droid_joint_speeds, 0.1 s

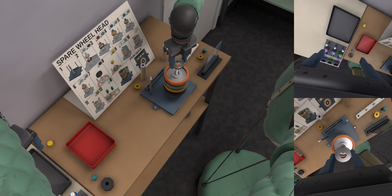R joints 93 31 -98 130 -92 84 129, 525 8 1081, 0 0 -100, -50 -87 0, 48. L joints -30 117 20 101 111 -73 19, 708 594 1186, 0 0 -100, 0 -100 0, 110. Torso joints 777. Camera 298 659 1903, 26 -47 -84, -88 -47 -1

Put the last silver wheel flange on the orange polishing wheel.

[-0.02, 0.01, -0.02, 0.02, -0.04, -0.01, 0.02, 0.66, 0.00, 0.00, 0.00, 0.00, 0.00, 0.00, 0.00, 0.00, 0.000]
